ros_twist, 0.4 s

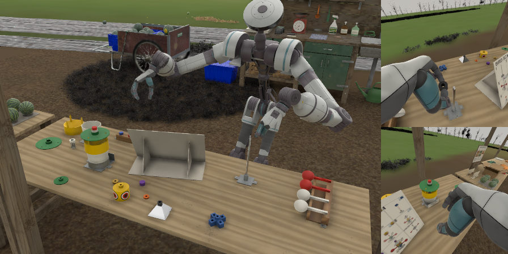R 746 -421 342, 26 27 -93, 70 -71 -1, 50, tips 21 23 153, 30 93 154, 6 93 154. L 691 311 294, 8 -42 -90, -98 -20 1, 11, tips 24 -35 133, 26 -79 135, 9 -55 81. Base. Camera 2101 914 1085, -72 -52 -45, -59 81 1

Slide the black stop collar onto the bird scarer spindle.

right_twist: {linear: {x: 0.000, y: 0.000, z: 0.000}, angular: {x: 0.00, y: 0.00, z: 0.00}}
right_gripper: {position: 0.050}
right_thumb: {thumb_x: 0.000, thumb_y: 0.000, thumb_z: 0.000}
right_index: {index_x: 0.000, index_y: 0.000, index_z: 0.000}
right_middle: {middle_x: 0.000, middle_y: 0.000, middle_z: 0.000}
left_twist: {linear: {x: 0.011, y: -0.071, z: -0.013}, angular: {x: 0.00, y: 0.00, z: 0.00}}
left_gripper: {position: 0.000}
left_thumb: {thumb_x: 0.000, thumb_y: 0.000, thumb_z: 0.000}
left_index: {index_x: 0.000, index_y: 0.000, index_z: 0.000}
left_middle: {middle_x: 0.000, middle_y: 0.000, middle_z: 0.000}
cmd_vel: {linear: {x: 0.000, y: 0.000}, angular: {z: 0.000}}
